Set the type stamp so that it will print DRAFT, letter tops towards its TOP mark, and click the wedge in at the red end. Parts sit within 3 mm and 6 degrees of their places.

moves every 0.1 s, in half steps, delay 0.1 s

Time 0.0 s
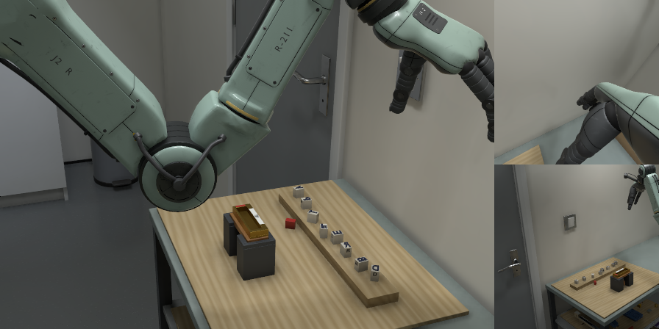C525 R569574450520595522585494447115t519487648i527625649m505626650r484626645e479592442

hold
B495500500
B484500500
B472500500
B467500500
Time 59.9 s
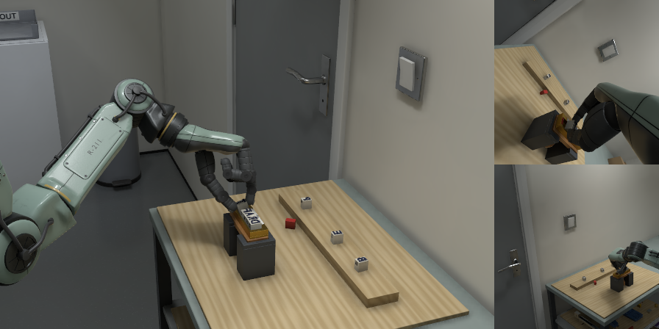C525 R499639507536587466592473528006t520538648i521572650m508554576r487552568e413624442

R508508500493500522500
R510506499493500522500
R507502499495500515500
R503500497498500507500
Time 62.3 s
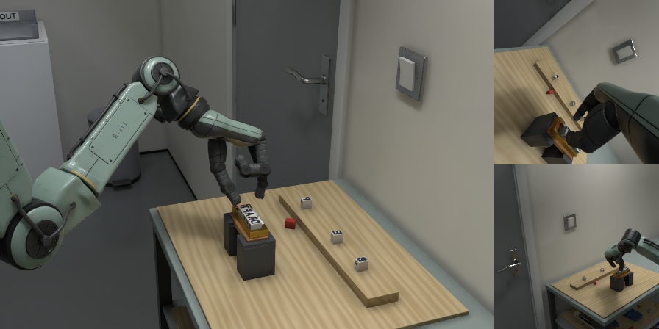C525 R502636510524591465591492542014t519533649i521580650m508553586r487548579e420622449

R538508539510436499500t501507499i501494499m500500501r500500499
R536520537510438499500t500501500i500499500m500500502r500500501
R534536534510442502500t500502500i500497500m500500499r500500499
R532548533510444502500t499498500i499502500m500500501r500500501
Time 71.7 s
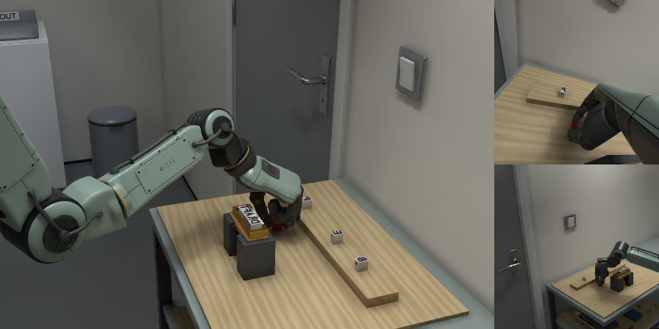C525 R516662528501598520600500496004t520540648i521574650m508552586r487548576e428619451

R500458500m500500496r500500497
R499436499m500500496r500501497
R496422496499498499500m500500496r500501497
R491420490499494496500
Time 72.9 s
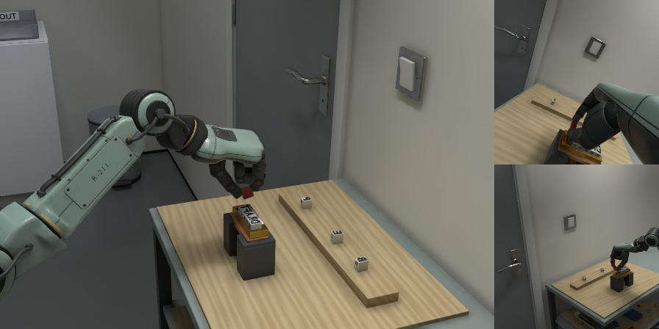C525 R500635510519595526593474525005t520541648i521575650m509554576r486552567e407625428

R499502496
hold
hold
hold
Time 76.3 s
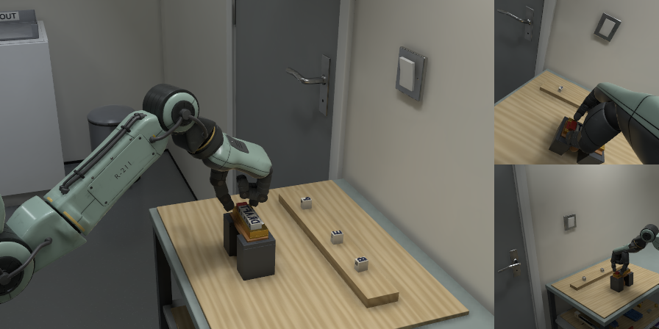C525 R499640509498598521596496529015t520533649i520580650m508554583r487550575e414625434

R499482499499500499500m500500503
R496488498497500497500r500499501
R487494498496498496500m500500502
R480498496495496491500m500499502
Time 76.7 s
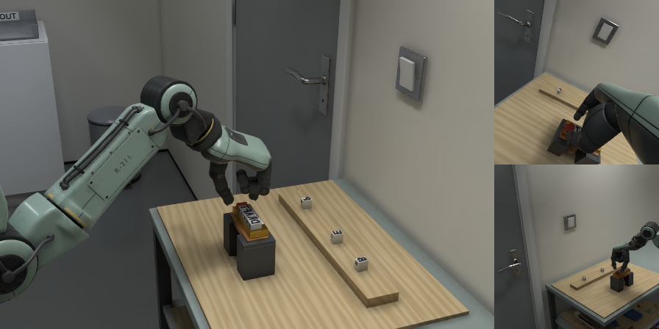C525 R499637509499598520596495529015t520533649i520580650m508554586r487549579e414625434

R476500495492494488500
R476500495492494488500
R482502495495496491500m500500501
R490504498
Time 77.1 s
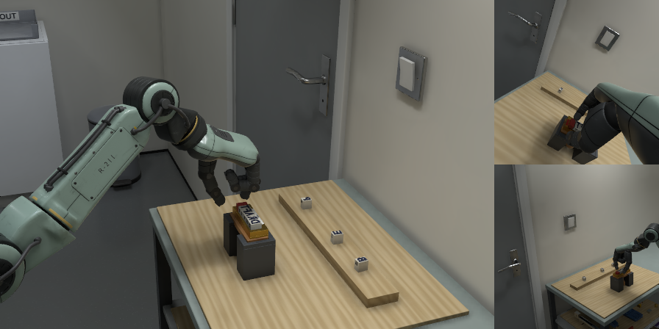C525 R494637507506599515594489533014t520533649i520580650m508553589r486548580e410625431

R497508500m500500501
R500512500
R500514500
R500514500
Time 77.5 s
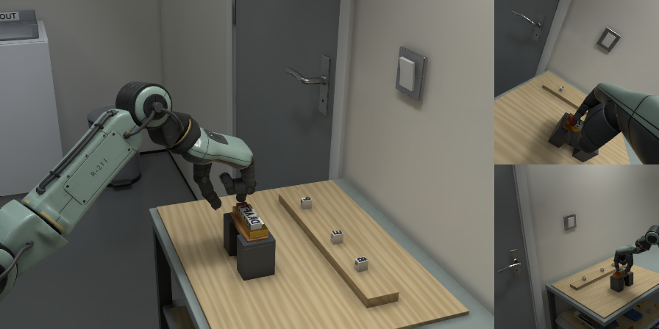C525 R493639507508599514593488534014t520533649i520580650m508553590r486548580e408625430

R500514500
R499520499
R499522499
R500522500497500503500
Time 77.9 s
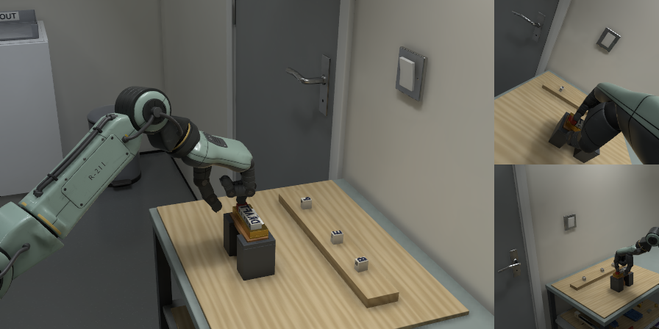C525 R493640507509598515593486533014t520533649i520580650m508553590r486548580e407625429

R500522500i500499500
hold
hold
R499514499t500496500i499505501
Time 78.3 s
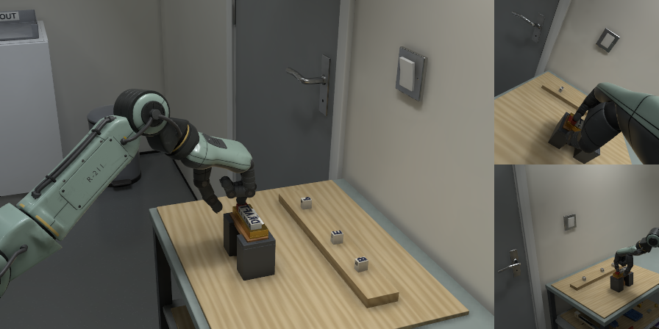C525 R493640507510598516593485533014t520533649i520579650m508553590r486548580e407625428

R499502499i499506501
R499474499497500503500i499506501
R499442499499500499500
R492420494503500492500t500499500i500501500
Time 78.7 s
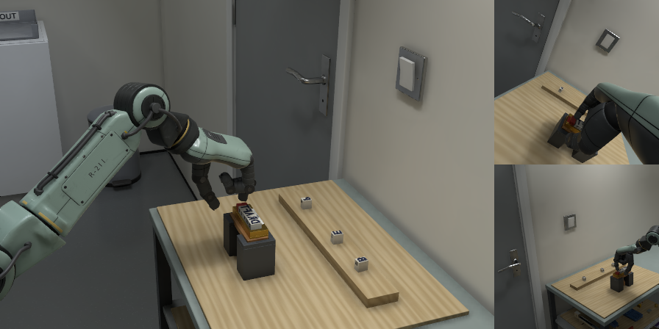C525 R493636507510598514593486533020t520529649i520585651m508553590r486548580e408625429

R484416488506500483500i500499499
R480420483507500478500
R481430485507500478500i500499500
R488452490506500483500
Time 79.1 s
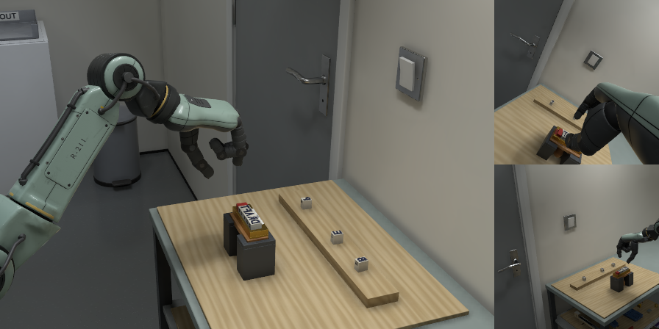C525 R490620505521596518591474533021t520529649i520584650m508553590r486548580e408625429

R493474495505500490500
R497490497
hold
R500500500
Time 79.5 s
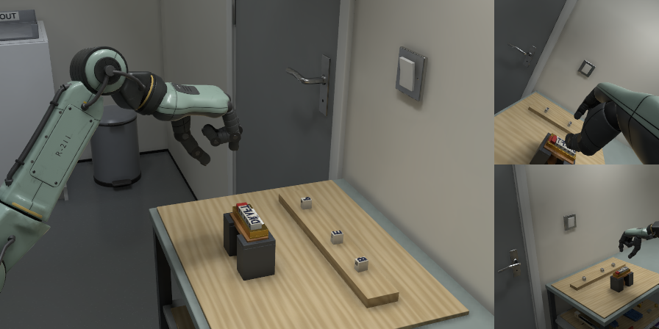C525 R489613503529593521588465531021t520529649i520584650m508553590r486548580e405625427

hold
hold
hold
hold
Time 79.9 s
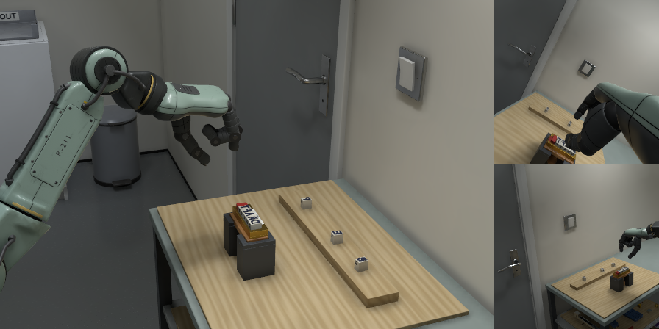C525 R489613503529593521588466531021t520529649i520584650m508553590r486548580e405625427

hold
hold
hold
hold
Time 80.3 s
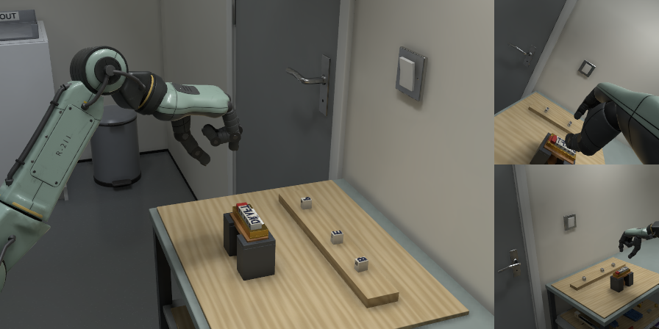C525 R489613504529593521588466531021t520529649i520584650m508553590r486548580e405625427

done
